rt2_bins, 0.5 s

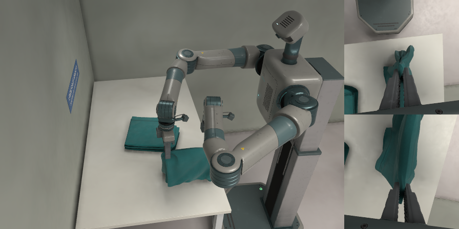R 609 164 1026, 0 0 -100, -10 99 0, 10. L 411 144 1026, 0 0 -100, -10 99 0, 8. Base. Camera 653 1152 2007, -5 -80 -60, -100 7 -1

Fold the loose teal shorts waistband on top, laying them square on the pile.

0 137 120 158 128 128 128 243 138 120 158 128 128 128 246 128 128 128
